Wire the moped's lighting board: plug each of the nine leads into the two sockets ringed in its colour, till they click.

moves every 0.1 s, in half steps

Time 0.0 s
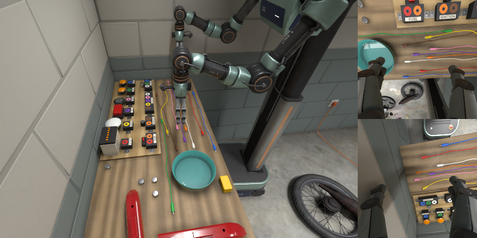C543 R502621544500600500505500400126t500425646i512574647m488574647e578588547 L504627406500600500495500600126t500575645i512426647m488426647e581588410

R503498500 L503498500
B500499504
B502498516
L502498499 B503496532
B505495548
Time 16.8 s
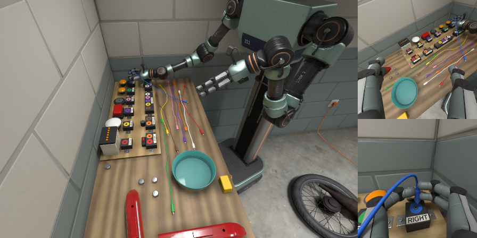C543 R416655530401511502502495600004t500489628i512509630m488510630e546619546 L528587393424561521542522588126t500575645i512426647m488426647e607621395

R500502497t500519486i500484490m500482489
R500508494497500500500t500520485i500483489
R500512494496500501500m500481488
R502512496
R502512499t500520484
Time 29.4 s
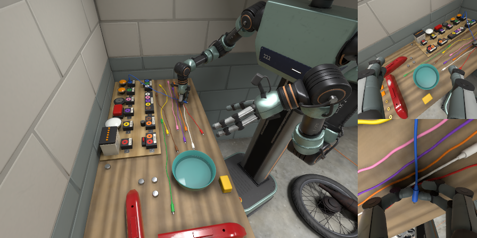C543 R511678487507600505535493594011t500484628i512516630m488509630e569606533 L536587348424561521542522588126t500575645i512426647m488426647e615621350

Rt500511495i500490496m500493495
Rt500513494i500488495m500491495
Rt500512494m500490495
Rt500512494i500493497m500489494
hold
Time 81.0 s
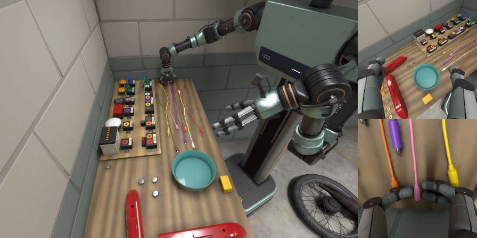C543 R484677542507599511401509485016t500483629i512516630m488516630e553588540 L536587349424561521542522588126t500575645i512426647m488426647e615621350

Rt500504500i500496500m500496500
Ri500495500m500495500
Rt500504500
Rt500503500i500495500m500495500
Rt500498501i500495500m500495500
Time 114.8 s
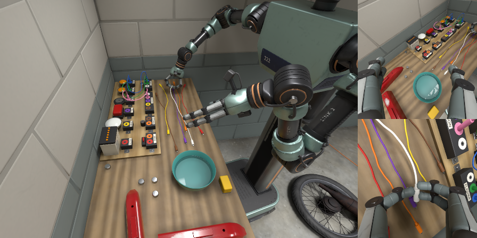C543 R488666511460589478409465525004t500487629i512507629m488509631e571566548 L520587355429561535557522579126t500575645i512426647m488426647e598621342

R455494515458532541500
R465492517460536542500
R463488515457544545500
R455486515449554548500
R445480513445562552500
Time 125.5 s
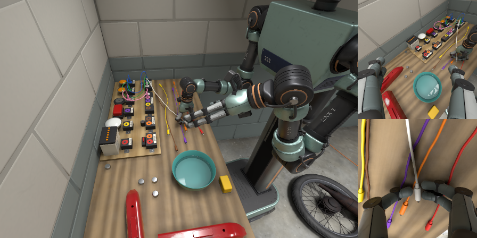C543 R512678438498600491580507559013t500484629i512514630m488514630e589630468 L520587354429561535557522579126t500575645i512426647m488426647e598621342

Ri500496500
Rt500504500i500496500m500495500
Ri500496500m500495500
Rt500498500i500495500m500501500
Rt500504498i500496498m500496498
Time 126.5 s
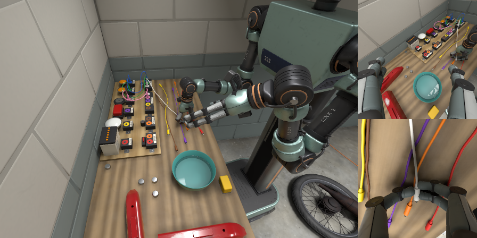C543 R512678438498600491580507559004t500487629i512508630m488509630e589630468 L520587354429561535557522579126t500575645i512426647m488426647e598621342

Ri500490495m500488494
hold
hold
R503490503
R505478503
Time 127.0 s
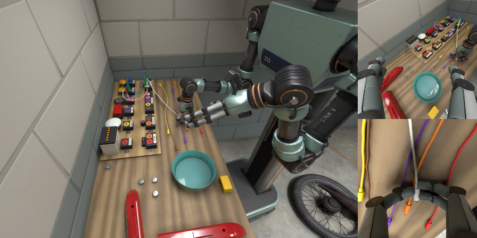C543 R513677439498600492580507559004t500487629i512508630m488509631e589630468 L520587354429561535557522579126t500575645i512426647m488426647e598621342

R515460511
R527450522
R533454527
R533468527
R521482516
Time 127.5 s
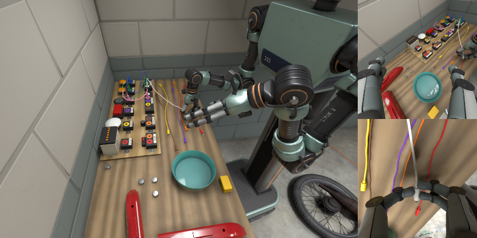C543 R519667444498600492580507559004t500487629i512508630m488509631e593630473 L520587354429561535557522579126t500575645i512426647m488426647e598621342

R508492506
hold
hold
hold
hold
R504492515503498500500
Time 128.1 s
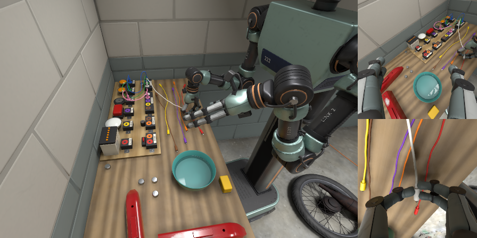C543 R520667444498600492580507559004t500487629i512508630m488509631e593630474 L520587354429561535557522579126t500575645i512426647m488426647e598621342

R506486529503494500500
R507486552503480500500
R504488570501462502500
R497492576494440502500
R491494573486424499500
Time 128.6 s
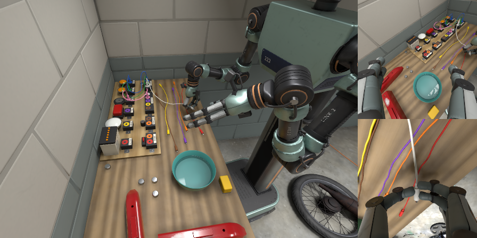C543 R520664457499600492562507578004t500487629i512508630m488509631e590627496 L520587354429561535557522579126t500575645i512426647m488426647e598621342

R485494565476418497500
R481494558468420496500
R476492555461426497500
R472492553453432498500
R463490552446438504500
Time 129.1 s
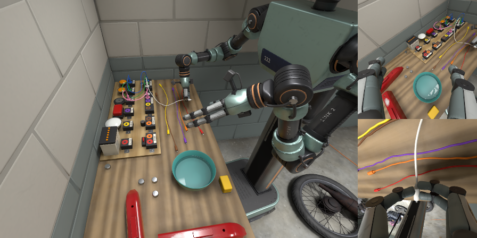C543 R515663472515593467500533594004t500487629i512508630m488509631e577606528 L520587355429561535557522579126t500575645i512426647m488426647e598621342

R456488550438446511500
R454488547435456519500
R450488543434466530500
R446490541433474541500
R443490538436488554500
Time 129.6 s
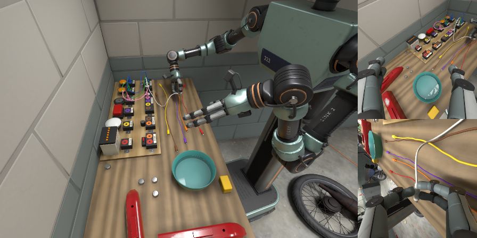C543 R502660484517567428459572556004t500487629i512508630m488509631e568600530 L520587355429561535557522579126t500575645i512426647m488426647e598621342

R439490536438500566500
R444490529455510564500
R452492520473518557500
R459492514487522550500
R462492514489524549500
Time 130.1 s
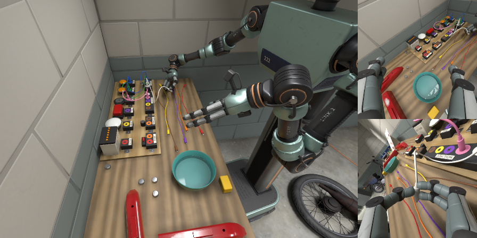C543 R487658491483538409427557538004t500487629i512508630m488509631e568602528 L520587355429561535557522579126t500575645i512426647m488426647e598621342

R461492512492526549500
R458494509496528548500
R457494508499528545500
R454494508500530547500
R441494505510540549500
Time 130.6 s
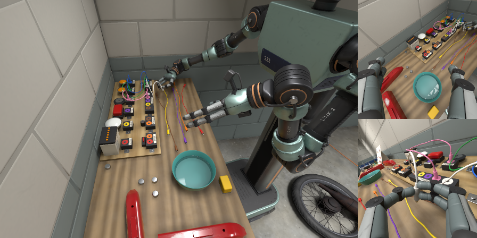C543 R474656494449520417420525555004t500487629i512508630m488509631e572605527 L520587355429561535557522579126t500575645i512426647m488426647e598621342

R423492502523554552500
R418494496524550540500
R421500491519538526500
R440502488510522512500
R463502487505512506500
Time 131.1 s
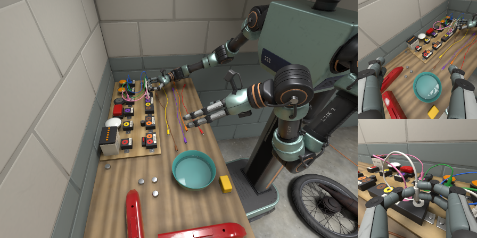C543 R454656494419511443442493581004t500487629i512508630m488509631e571611520 L520587354429561535557522579126t500575645i512426647m488426647e598621342

R484500493
R497498497498502501500
hold
hold
hold
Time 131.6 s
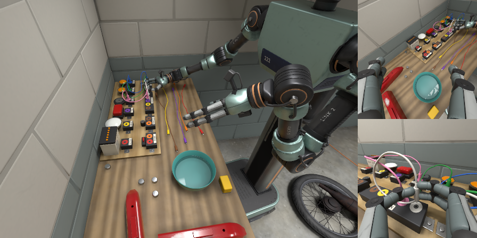C543 R452656493417510445444493582004t500487629i512508630m488509631e570612517 L520587355429561535557522579126t500575645i512426647m488426647e598621342

hold
R503496497
hold
R503496497
hold
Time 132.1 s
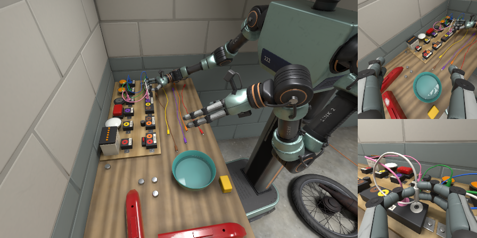C543 R452656493417510445444493582004t500487629i512508630m488509631e570612518 L520587355429561535557522579126t500575645i512426647m488426647e598621342

hold
R502502499496500501500
R501508502491500502500t500520486i500485490m500483489
R501514502491500502500t500522484i500484489m500481488
R502514499i500483489
R503514497t500522483m500480487
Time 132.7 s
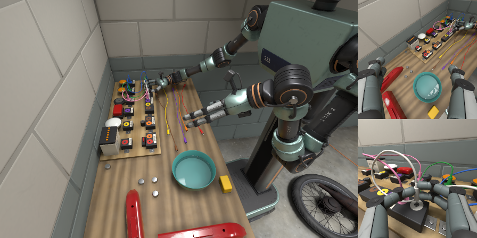C543 R451659493417507444444496583003t500488629i512508630m488510631e567614514 L520587355429561535557522579126t500575645i512426647m488426647e598621342

R503512497500500500500
R504514499i500482488
R503518500500500497500
R504522502
R507526505502502496500
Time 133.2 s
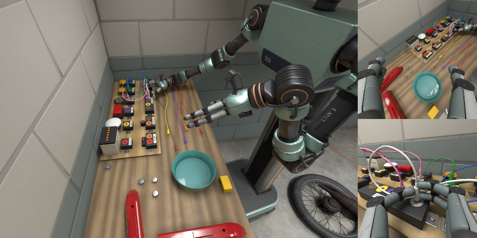C543 R451662493418507444444497582003t500488630i512507631m488510631e565614511 L520587354429561535557522579126t500575645i512426647m488426647e598621342

R509532508503502495500
R509530508502502493500
R511532509
hold
hold
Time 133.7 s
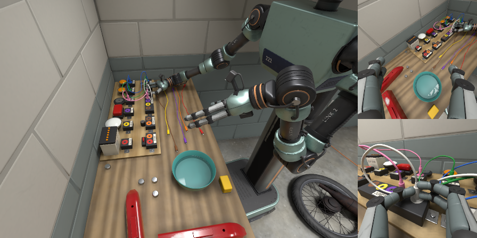C543 R452663493417508444444497583003t500488630i512508630m488510632e564614510 L521587354429561535557522579126t500575645i512426647m488426647e598621342

R507520505503502497500
R504512502502500499500
R500502500500500500500
R500496500498500501500
R500494500
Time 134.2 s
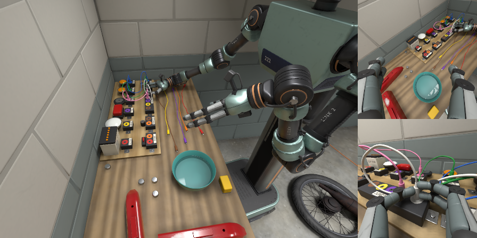C543 R452663493417507444444497583003t500488630i512508630m488509631e565615511 L520587355429561535557522579126t500575645i512426647m488426647e598621342

R500492500m500479486
R500492500501500502500t500517488i500488492m500485491
Rt500505496i500499497m500497496
Rt500496500i500507500m500506499
Rt500494500i500509500m500507499
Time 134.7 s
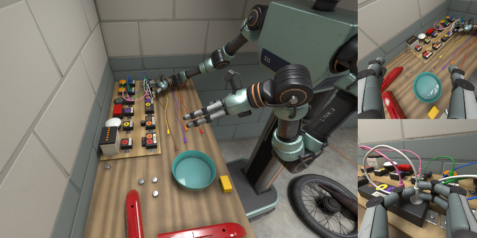C543 R452662493417507444444497583005t500487629i512509630m488510630e565614512 L520587355429561535557522579126t500575645i512426647m488426647e598621342

Rt500494500i500509501m500507500
Ri500505501
Rt500499499i500501500m500501500
R504498499t500501500
R513498502502500499500
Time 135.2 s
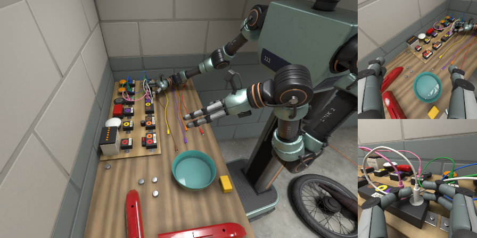C543 R451662493417507444444497583017t500482629i512516631m488517630e565614512 L520587355429561535557522579126t500575645i512426647m488426647e598621342

R526496506500498497500
R550496513502494496500
R577498516503488495500
R605506521509480492500
R620512524517472486500
